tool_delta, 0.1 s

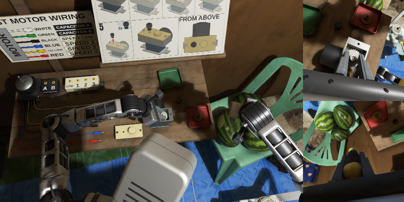R 312 833 344, 15 88 44, -97 4 25, 29. L 43 1002 395, 55 82 16, 27 0 -96, 22. Base. Camera 1860, 0 91 41, 100 0 0

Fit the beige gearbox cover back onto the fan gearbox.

R500500500500500500490 L510500479 B500500500
